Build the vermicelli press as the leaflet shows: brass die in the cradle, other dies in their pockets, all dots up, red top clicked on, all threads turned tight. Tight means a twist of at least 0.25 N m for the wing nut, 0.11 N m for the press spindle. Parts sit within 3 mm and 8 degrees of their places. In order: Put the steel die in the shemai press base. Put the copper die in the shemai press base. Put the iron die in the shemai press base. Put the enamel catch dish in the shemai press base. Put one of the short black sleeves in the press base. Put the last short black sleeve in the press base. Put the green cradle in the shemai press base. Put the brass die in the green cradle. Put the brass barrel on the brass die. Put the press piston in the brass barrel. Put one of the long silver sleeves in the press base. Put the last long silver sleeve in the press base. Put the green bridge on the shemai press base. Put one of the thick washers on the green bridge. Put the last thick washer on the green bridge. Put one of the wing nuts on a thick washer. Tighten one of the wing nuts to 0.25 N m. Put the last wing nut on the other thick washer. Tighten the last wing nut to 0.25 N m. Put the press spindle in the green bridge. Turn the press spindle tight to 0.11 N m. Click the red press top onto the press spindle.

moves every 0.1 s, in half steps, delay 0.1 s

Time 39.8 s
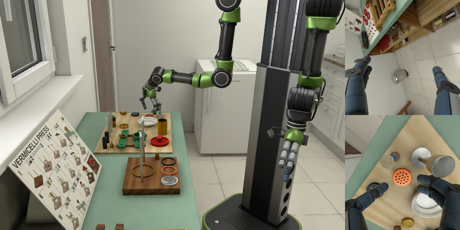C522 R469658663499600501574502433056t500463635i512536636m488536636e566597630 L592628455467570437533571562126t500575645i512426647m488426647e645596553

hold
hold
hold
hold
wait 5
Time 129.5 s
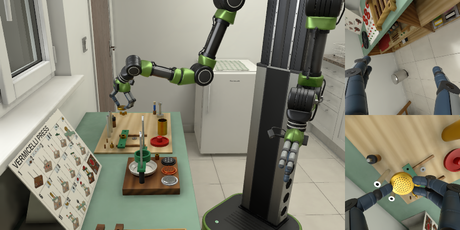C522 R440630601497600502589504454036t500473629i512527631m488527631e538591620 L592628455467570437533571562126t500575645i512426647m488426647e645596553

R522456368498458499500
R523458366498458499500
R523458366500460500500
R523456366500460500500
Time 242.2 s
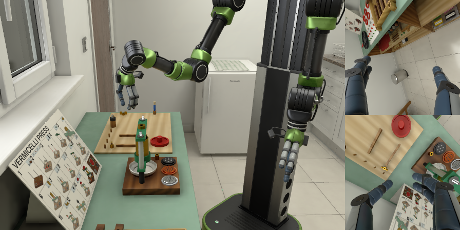C522 R453609554501600499567498426039t500472645i512528646m488528647e526580594 L592628455467570437533571562126t500575645i512426647m488426647e645596553

R435522546498550499500t500518494i500485496m500485496
R436528544498550499500t500504499i500496499m500496499
R438534541498548499500t500493502i500504501m500504501
R444542537497546501500
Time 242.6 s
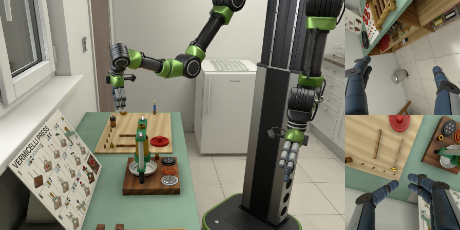C522 R442613562502600497542497409017t500484642i512518644m488518644e518575595 L592628455467570437533571562126t500575645i512426647m488426647e645596553

R453552531497544501500
R467556522497534501500i500502501
R480554514
R491542508
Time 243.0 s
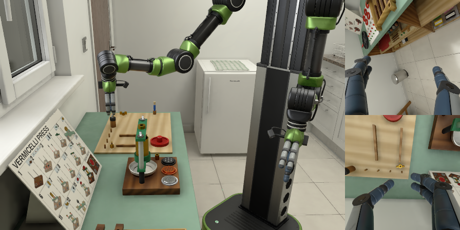C522 R433622567501600495518495402035t500473645i512526646m488525646e510569596 L592628455467570437533571562126t500575645i512426647m488426647e645596553

hold
hold
hold
hold
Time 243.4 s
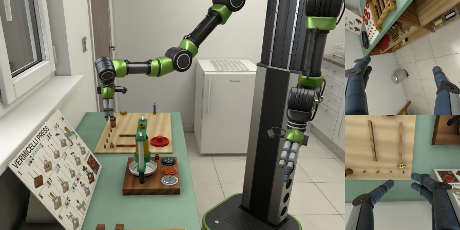C522 R431627568501600495514495401036t500473645i512526647m488525646e509568596 L592628455467570437533571562126t500575645i512426647m488426647e645596554

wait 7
R503498499
hold
hold
hold
L502500501
R502506501e497504498 L502506501e499508497
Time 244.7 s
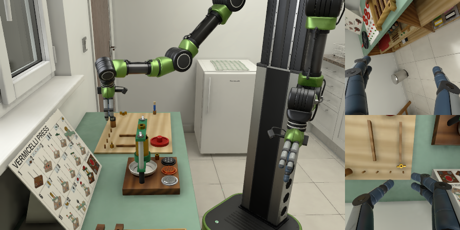C522 R431627568501600495515495401036t500473645i512526647m488525646e509568596 L592628455467570437533571562126t500575645i512426647m488426647e645596553

R502520501e497518498 L502520501e499522497
R502538501e497534498 L502538501e499538497
R502552501e497544498 L502554501e500548500
R502562501e497548498 L502562501e500552500
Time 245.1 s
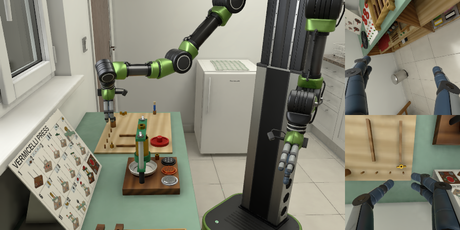C522 R431630568501600495515495401036t500473645i512526647m488525646e509571596 L592631455467570437533571562126t500575645i512426647m488426647e645599554

R502558501e497550498 L502560501e500552500
R502552501e498550499 L502554501e499552497
R503550502e498550499 L502552501e499552497
R503550502e498548499 L502550501e499552497
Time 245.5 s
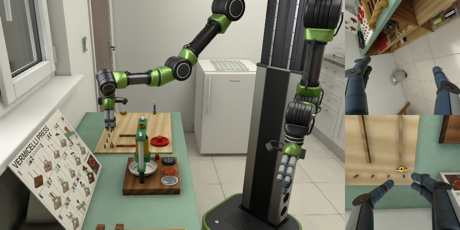C522 R431641568501600495515495401036t500473645i512526647m488525646e509580596 L592642455467570437533571562126t500575645i512426647m488426647e645608554

R503550502e497548498 L502550501e499552497
R502548501e497548498 L502548501e499552497
R502548501e497548498 L502548501e499552497
R502542501e497548498 L502544501e498552496
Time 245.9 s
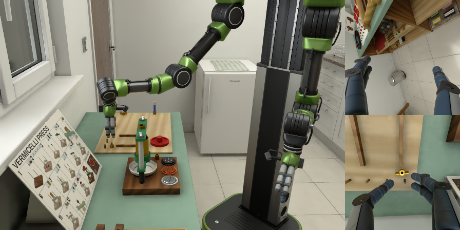C522 R431650568501600495515495401036t500473645i512526647m488525646e509589596 L592650455467570437533571562126t500575645i512426647m488426647e645617554

R502530501e498544499 L502532501e498548495
R502516501
hold
hold
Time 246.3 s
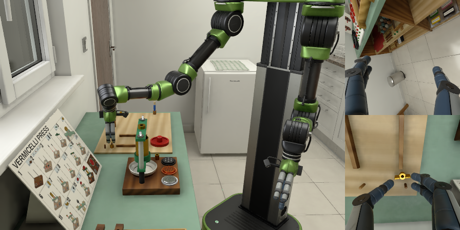C522 R431656568501600495515495401036t500473645i512526647m488525646e509597596 L592657455467570437533571562126t500575645i512426647m488426647e645625554

hold
hold
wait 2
R512502495
R522508489500502500500 L502500501
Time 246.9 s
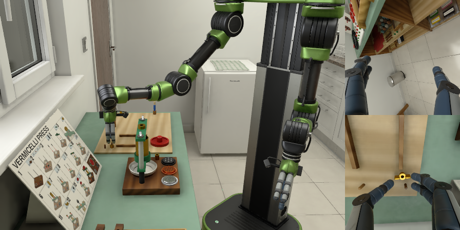C522 R431656568501600495515495401036t500473645i512526647m488525646e509597596 L592657455467570437533571562126t500575645i512426647m488426647e645625553

R525518489
R521524491
R512528495
R505526498
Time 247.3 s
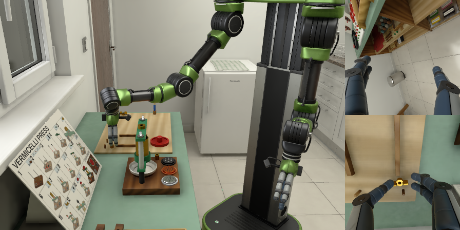C522 R435659566501600495514495401036t500473645i512526647m488525646e511598596 L592657455467570437533571562126t500575645i512426647m488426647e645625553

R492518502
R478508502
R469502498
R470500492
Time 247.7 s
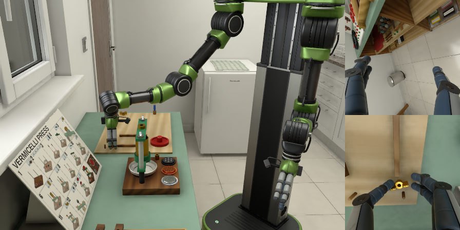C522 R433662566501600495514495401036t500473645i512526647m488525646e510597595 L592657455467570437533571562126t500575645i512426647m488426647e645625553

R474498485
R480496479
R488496484
hold
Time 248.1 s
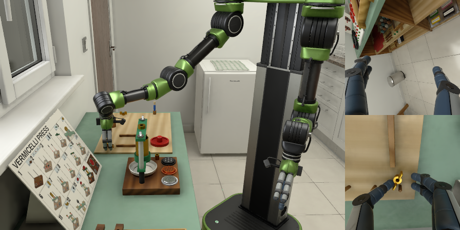C522 R428662563501600495514495401036t500473645i512526647m488525646e504589592 L592657455467570437533571562126t500575645i512426647m488426647e645625553

R506498510
R511498525
R520504534
R525506533
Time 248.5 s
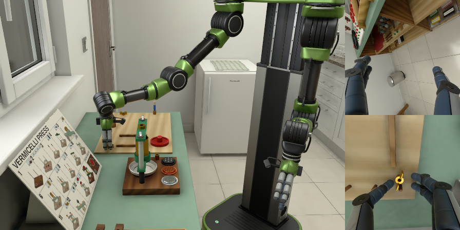C522 R429662565501600495514495401036t500473645i512526647m488525646e504590592 L592657455467570437533571562126t500575645i512426647m488426647e645625554

R522506522
hold
hold
hold
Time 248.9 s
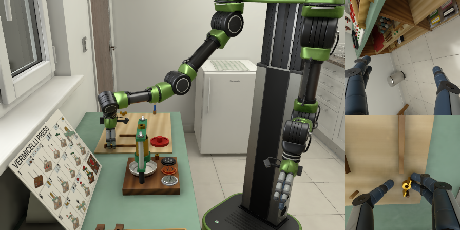C522 R432663568501600495514495401036t500473645i512526647m488525646e508596596 L592657455467570437533571562126t500575645i512426647m488426647e645625553

R502500501
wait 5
R493496492
R485494482
R480492475
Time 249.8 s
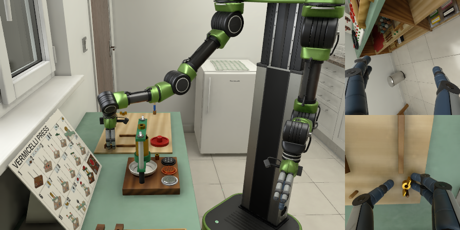C522 R431663567501600495514495401036t500473645i512526647m488525646e508596595 L592657455467570437533571562126t500575645i512426647m488426647e645625553

R482492476
R485492482
R489494487
R492496491
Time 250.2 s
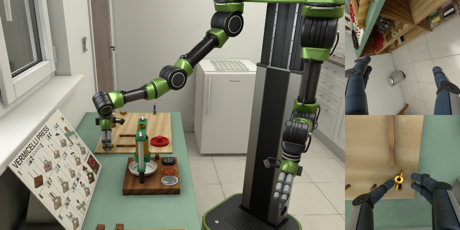C522 R427662563501600495514495401036t500473645i512526647m488525646e503588592 L592657455467570437533571562126t500575645i512426647m488426647e645625553

R493496489
R494498490
R495496488
R498498492
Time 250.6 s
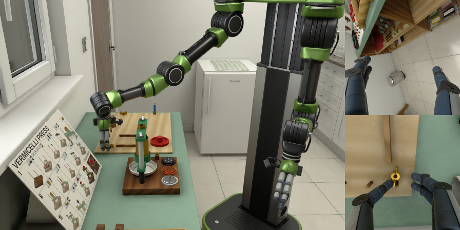C522 R426662562501600495514495401038t500471646i512526647m488525646e500583589 L592657455467570437533571562126t500575645i512426647m488426647e645625554

R500496496
R506498510t500503500
R511498525t500504500
R521504532t500504499
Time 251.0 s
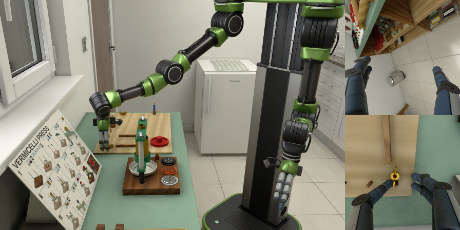C522 R425662561501600495514495401037t500472646i512526647m488525646e499581589 L592657455467570437533571562126t500575645i512426647m488426647e645625553

R526506531t500501500
R524506523t500499500
hold
hold
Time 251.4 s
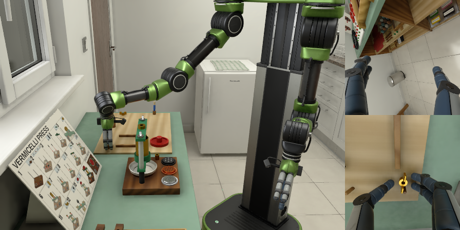C522 R429663566501600495514495401035t500474646i512526647m488525646e505591593 L592657455467570437533571562126t500575645i512426647m488426647e645625553

hold
hold
hold
Rt500499500
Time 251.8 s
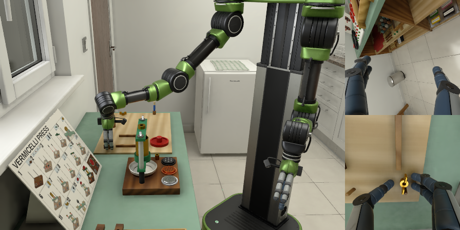C522 R429663566501600495514495401035t500474645i512526647m488525646e505592594 L592657455467570437533571562126t500575645i512426647m488426647e645625553

hold
hold
R500498500t500505500i500495500m500496500
R498500499
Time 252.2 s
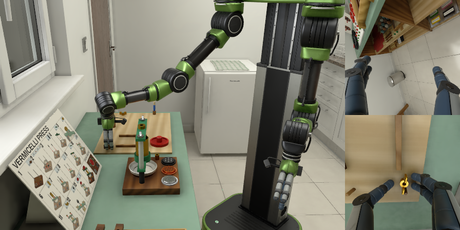C522 R429663566501600495514495401035t500473645i512526647m488525646e505592594 L592657455467570437533571562126t500575645i512426647m488426647e645625553

Ri500495500m500496500
Rt500505500i500495500m500496500
Rt500505500i500495500m500496500
Ri500495500m500496500
